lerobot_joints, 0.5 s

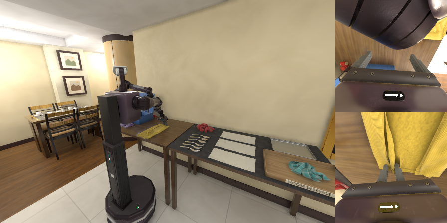R joints 83 -15 -131 33 -64 8 -36, 639 -37 26, 24 -23 -94, -1 97 -24, 19. L joints 119 21 -125 86 -68 28 63, 547 128 221, 0 0 -100, -100 -1 0, 110. Torso joints 752. Base. Camera -664 -966 656, 80 55 -26, 56 -83 -3
{"right_j1.pos": 83.3, "right_j2.pos": -14.8, "right_j3.pos": -130.6, "right_j4.pos": 32.9, "right_j5.pos": -64.0, "right_j6.pos": 8.2, "right_j7.pos": -35.9, "right_grip.pos": 17, "left_j1.pos": 119.0, "left_j2.pos": 20.5, "left_j3.pos": -124.7, "left_j4.pos": 85.8, "left_j5.pos": -68.1, "left_j6.pos": 28.3, "left_j7.pos": 63.1, "left_grip.pos": 100, "t1.pos": 751.8, "forward.pos": 0.0, "left.pos": 0.0, "turn_left.pos": 0.0}

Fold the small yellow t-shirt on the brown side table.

{"right_j1.pos": 85.9, "right_j2.pos": -9.7, "right_j3.pos": -126.2, "right_j4.pos": 40.4, "right_j5.pos": -61.6, "right_j6.pos": 6.8, "right_j7.pos": -34.4, "right_grip.pos": 18, "left_j1.pos": 119.0, "left_j2.pos": 20.5, "left_j3.pos": -124.6, "left_j4.pos": 85.8, "left_j5.pos": -68.1, "left_j6.pos": 28.3, "left_j7.pos": 63.1, "left_grip.pos": 100, "t1.pos": 751.8, "forward.pos": -0.1, "left.pos": 0.0, "turn_left.pos": 0.0}
